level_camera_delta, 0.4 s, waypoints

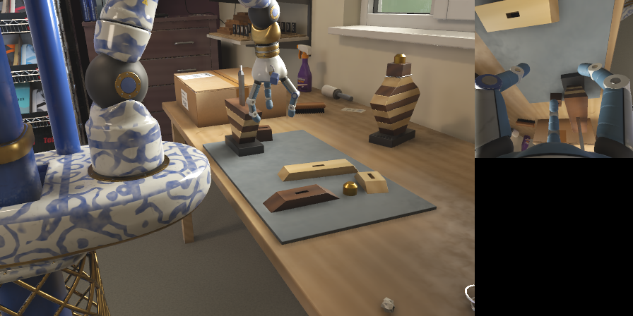R 81 273 1050, 8 99 12, -90 2 43, 86, tips 0 -51 147, 44 26 147, -44 25 147. Base. Camera 431, -2 36 93, 100 4 0

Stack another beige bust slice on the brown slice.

R547556449497579505501t500500500i499500500m500500500 B500500500
